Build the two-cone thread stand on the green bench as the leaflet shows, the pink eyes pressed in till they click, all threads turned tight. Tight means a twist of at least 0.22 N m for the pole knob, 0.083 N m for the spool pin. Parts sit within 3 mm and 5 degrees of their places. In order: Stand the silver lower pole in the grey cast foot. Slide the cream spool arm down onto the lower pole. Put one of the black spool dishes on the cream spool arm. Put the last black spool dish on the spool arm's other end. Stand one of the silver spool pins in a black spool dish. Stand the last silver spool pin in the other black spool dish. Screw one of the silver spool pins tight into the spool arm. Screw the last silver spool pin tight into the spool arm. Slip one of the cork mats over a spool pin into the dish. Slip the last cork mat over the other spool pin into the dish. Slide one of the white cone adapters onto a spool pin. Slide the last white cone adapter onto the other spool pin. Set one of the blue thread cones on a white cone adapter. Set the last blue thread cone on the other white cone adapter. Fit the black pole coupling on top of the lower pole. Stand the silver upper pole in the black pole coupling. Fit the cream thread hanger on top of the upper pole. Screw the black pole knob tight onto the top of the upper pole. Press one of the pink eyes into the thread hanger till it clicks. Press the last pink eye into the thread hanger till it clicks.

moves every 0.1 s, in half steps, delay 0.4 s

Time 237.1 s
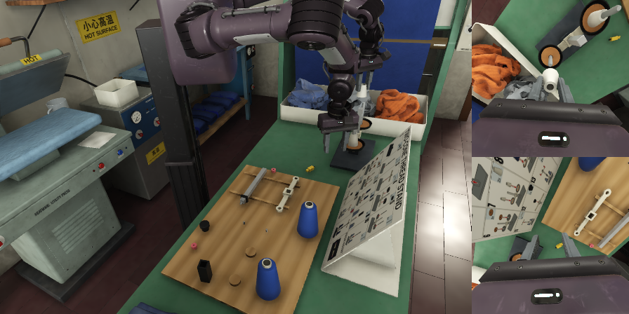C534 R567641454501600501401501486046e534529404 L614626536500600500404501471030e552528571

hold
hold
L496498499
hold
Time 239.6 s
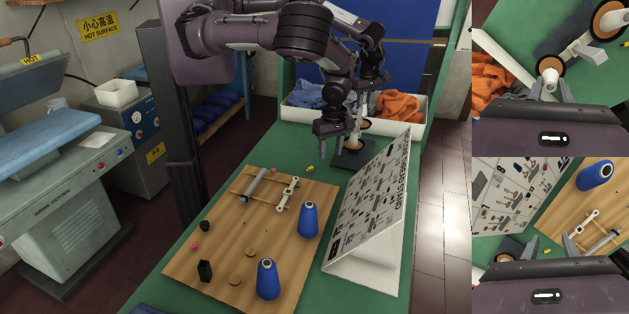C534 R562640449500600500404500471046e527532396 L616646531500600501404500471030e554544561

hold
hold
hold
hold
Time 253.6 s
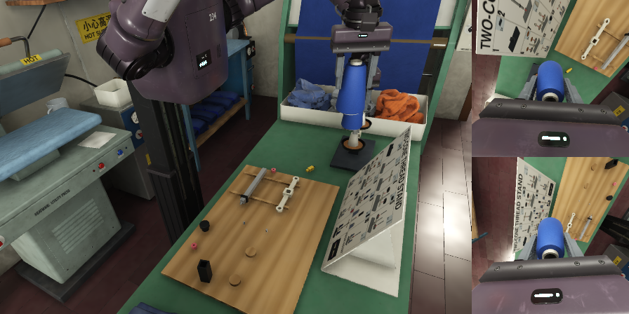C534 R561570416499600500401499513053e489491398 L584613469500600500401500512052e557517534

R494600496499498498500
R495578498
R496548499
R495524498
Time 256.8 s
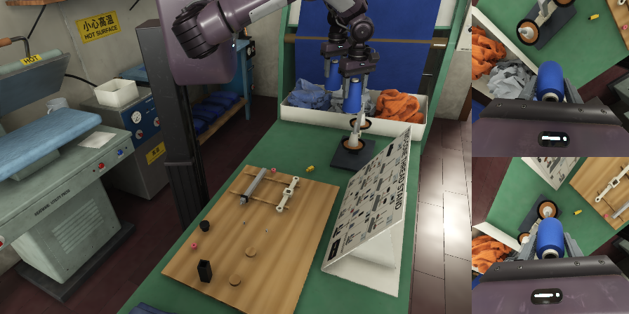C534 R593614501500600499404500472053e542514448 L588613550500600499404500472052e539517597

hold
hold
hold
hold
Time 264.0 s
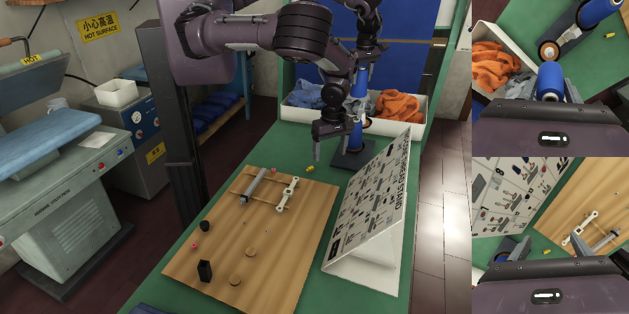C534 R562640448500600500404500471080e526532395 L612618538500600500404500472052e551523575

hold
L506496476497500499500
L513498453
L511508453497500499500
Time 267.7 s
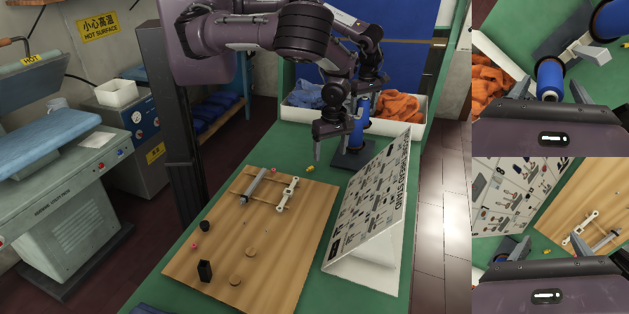C534 R562640448500600500404500471080e527532395 L616646532500600498404500472080e554544564

R481538454500408500500 L465424485510504503460
R483538455499408498500e471528479 L441434473514508503460
R485538454499408498500e472532481 L420448461521510505460
R485534459500418500500e480522486 L403468457525512506500e498462454
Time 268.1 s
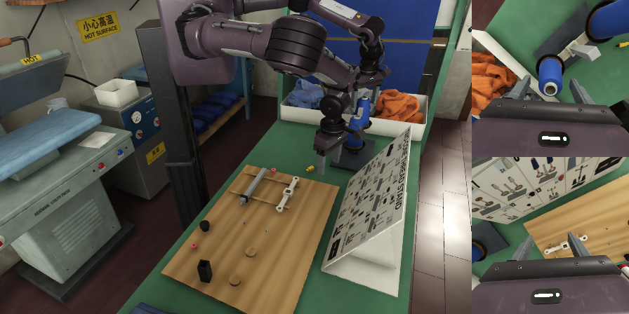C534 R560647440500600500433500426063e522537390 L616638532501600498404500471080e554538566

R488528466500432500500e486516490 L396488459524512506500e497464450
R489520476500450500500 L393514471517508506500e496474459
R496510489500472500500 L396536483512504504500e499494475
R497502499499486498500 L399554492
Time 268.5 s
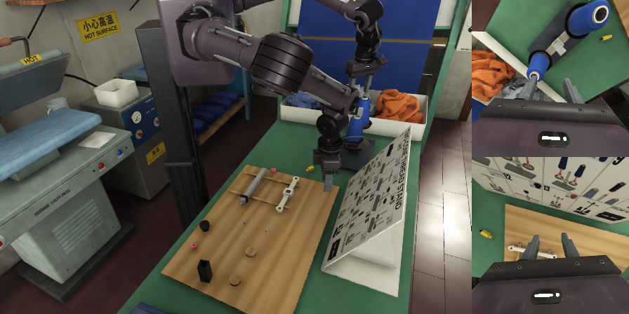C534 R556656430500600500497500400044e515543385 L605624526499600508403501477046e553528566

L406566500503502501500
L409570501
L408570498
R497500499 L409570495
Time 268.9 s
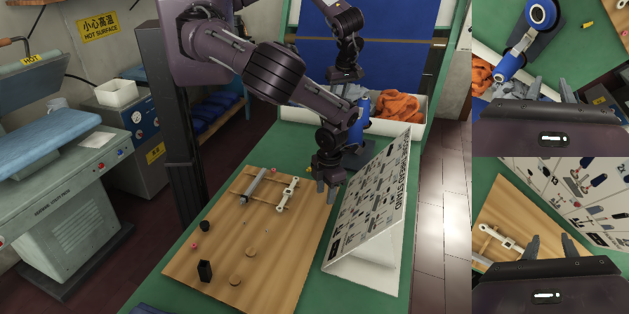C534 R554661423500600500534500406044e513545383 L582626518496597523401500483035e552521559

L409570495
Re505500502 L408570500e503564484
L408570500501500502500
L417562501
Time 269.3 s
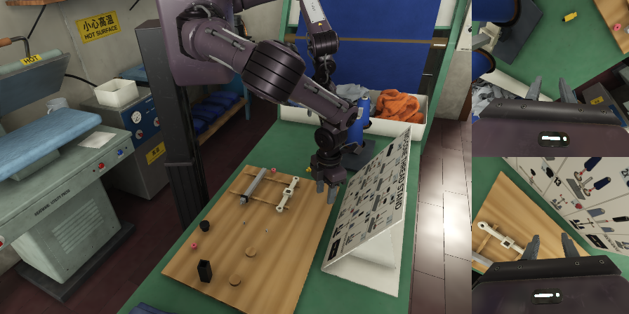C534 R555661424501600500537500407044e512545383 L562641518496597524401500484035e553530560

L432550499502502499500
L451536501
L470522500
L485510501
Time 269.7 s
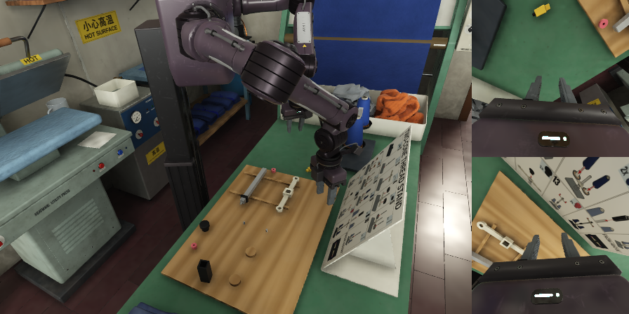C534 R554661423501600500536500407044e512545383 L542657517496597525401500484035e554543556

L494502502
hold
hold
hold
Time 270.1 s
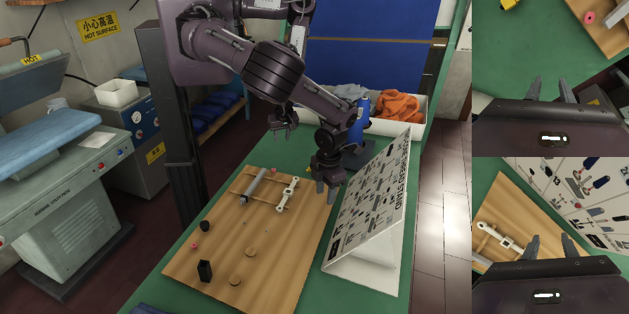C534 R554661423501600500536500407044e512545383 L532665517496597526401500485035e553551552

hold
hold
L501500504
hold
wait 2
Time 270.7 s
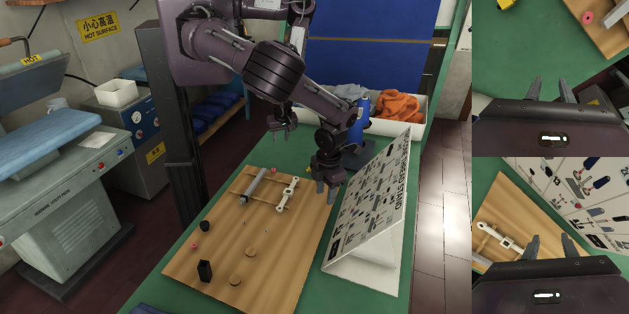C534 R554661424501600500536500407044e512545383 L531666517496597526401500485035e553551551

B499500497
B497498488
B494495475
R496498499500500500500 B491493462
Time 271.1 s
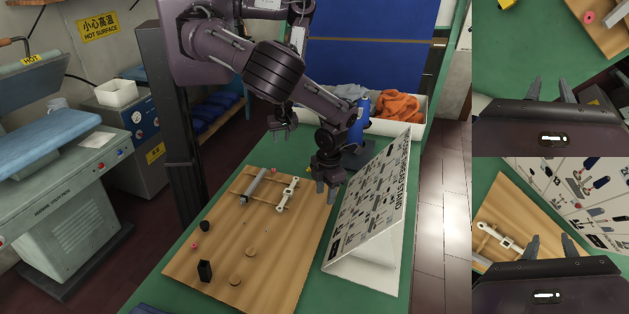C534 R554661424501600500536500407044e512545383 L531666517496597526401500485035e553551552

B488491450
B485490441
B483489434
B482488428
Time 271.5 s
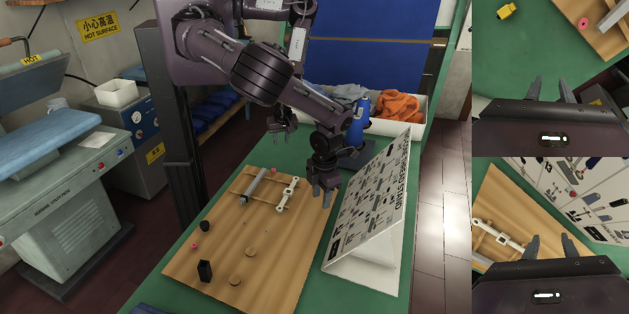C534 R549661418500600500531500405044e506545380 L530666512497597526401500490035e553551547

B481487426
B481487426
B482488428
B483489432
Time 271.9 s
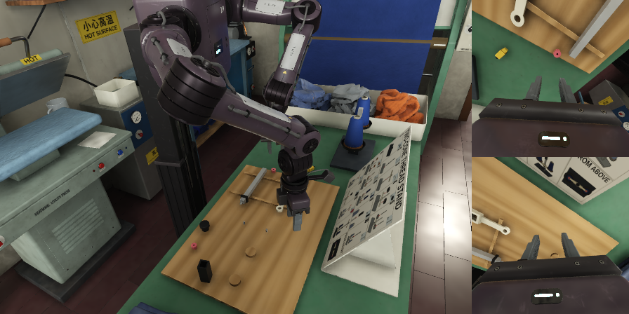C534 R523661398500600500513500401044e478545370 L523666494502597526400500509035e553551526

B485490439
B487491449
B490493460
B493495472
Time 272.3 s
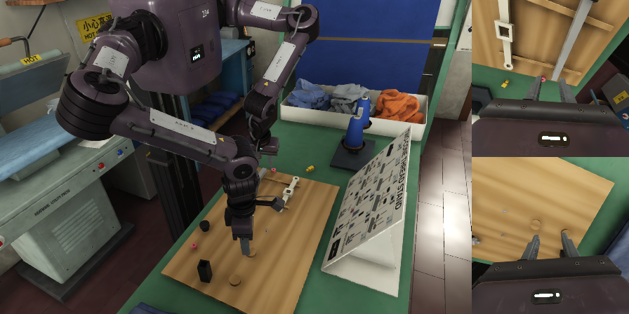C534 R489661382500600500491500400044e439545364 L510666475508597525405500531035e547551500

B497498485
hold
hold
hold
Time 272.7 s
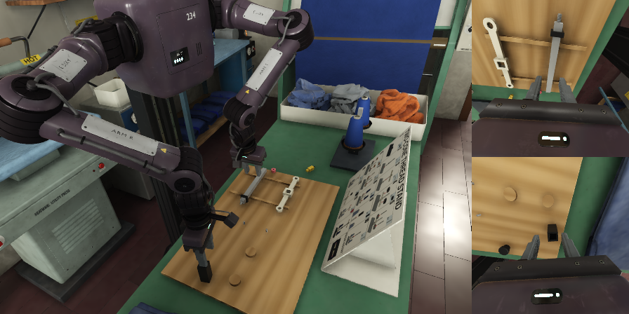C534 R468661376501600500477500403044e411545366 L501666466511597523410500543035e539551483

hold
hold
hold
hold
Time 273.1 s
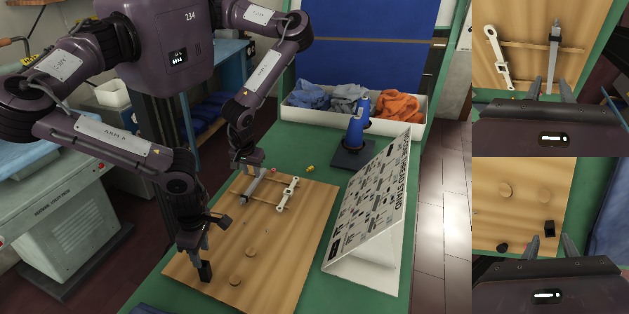C534 R464661375500600500475500403044e406545367 L500666464512597523411500545035e538551480

hold
hold
hold
hold
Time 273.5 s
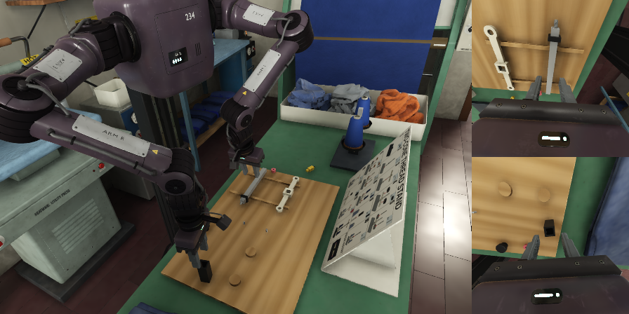C534 R464661375500600500475500403044e406545367 L499666464512597523411500546035e537551480

hold
hold
hold
R499526504500498500500e509524501 L497534503e494530502
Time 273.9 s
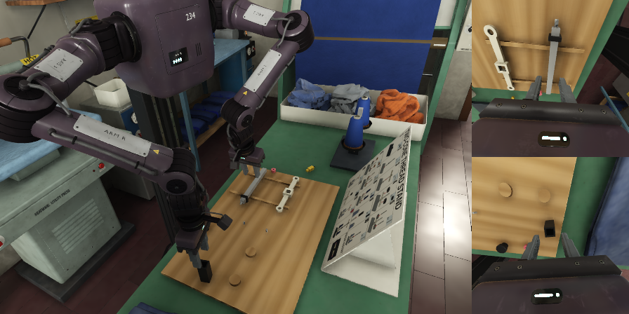C534 R464661375500600500475500403044e406545367 L500666464512597523411500545035e538551480

R499554504e518540504 L497568503e490564508
R498560505e525538504 L497572503e488570513
R501548504 L499558503e489560517
R501532504 L499540504e492540514
R499518503 L499522504
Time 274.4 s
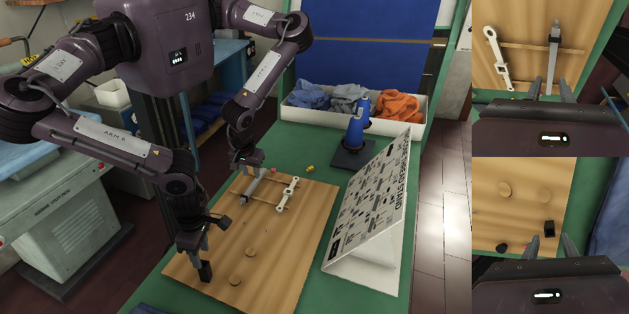C534 R464664375500600500476500403044e407547367 L499669464512597523411500545035e537554480

L501508502
hold
hold
R501498502500500500460 L499498503498500501465
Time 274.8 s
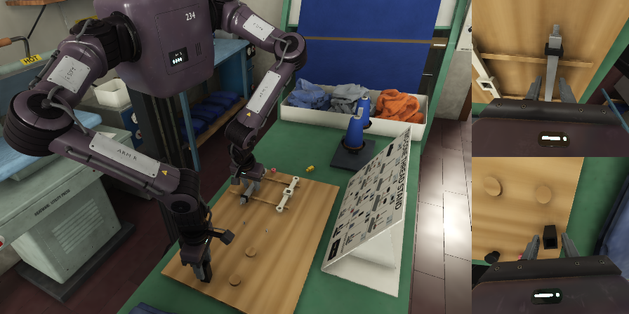C534 R464675375500600500476500403044e411553368 L499682464512597523411500545035e535567483

R501498502498500501460
R499498503498500501460
hold
R499498503
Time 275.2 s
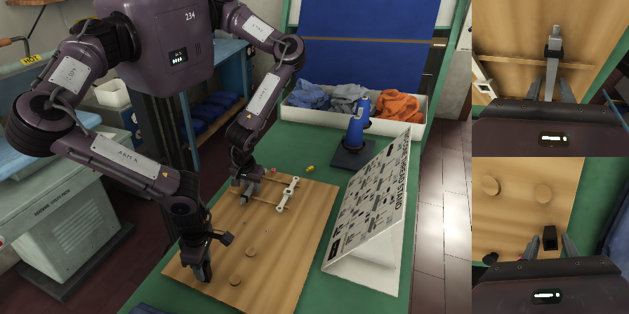C534 R464676375500600500476500403044e411553368 L499684464512597523411500546035e534567483

R499498503500500500464
hold
hold
hold
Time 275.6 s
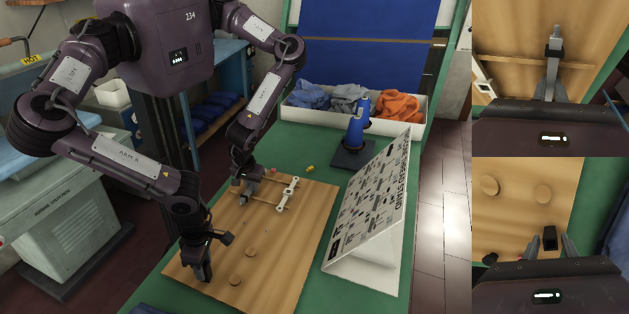C534 R464676375500600499476499403036e411553368 L499683464512597522411500546016e535567483

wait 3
R501490502 L501492502
R504480505500498500500 L501480502
R521456511500496500500 L502460495491496503500
R541434519500492500500 L508442486479490508500
R568424528500486500500 L511442479469484514500
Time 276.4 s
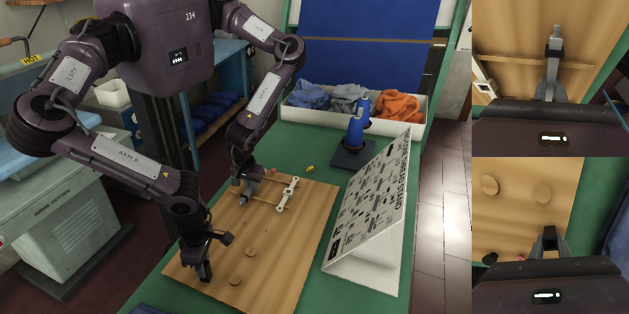C534 R464676375500600500476500403025e411553368 L499683464512597522411500546015e535567483

R587426539501482502500 L514448474461482516500
R596428541501482502500 L517450470459480515500
R598428541500482500500 L515448467457478516500
R594428540500482500500 L515446467456478514500
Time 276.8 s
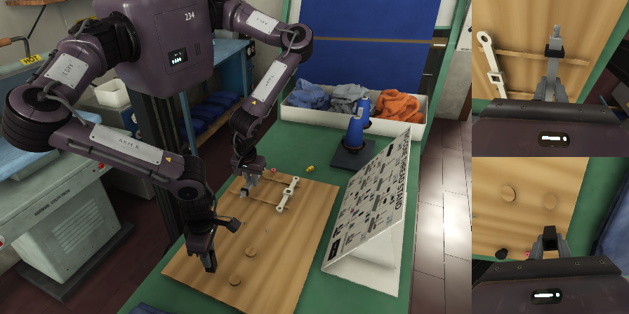C534 R470665377501600500480500402025e412550367 L500674462507599513409501541015e541562487

R593428538500482500500 L514446467455480510500
R593428538500482500500e588466530 L516446469454480508500
R593428538498482501500 L516444469456480508500e504506603
R594428540498482501500e587454547 L519444470455480506500e492518601
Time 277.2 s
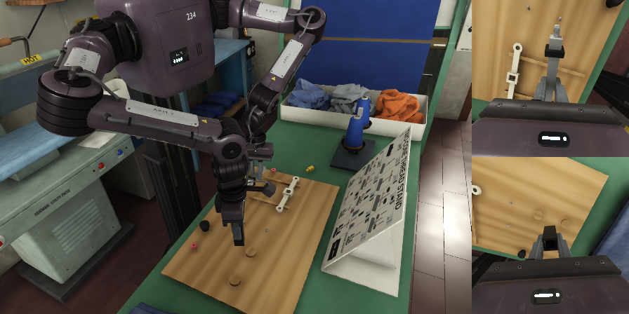C534 R491649386500600500494500400025e426545368 L504663454495598481403500526015e553554508

R595428540499482498500e584450554 L521444469454478502500
R592428537499482498500e580452562 L521444471456478501500e485522569
R588430536500482500500e576452572 L519444470455480499500e480534561
R575438530500484500500e564464570 L519444470456480497500e479538542
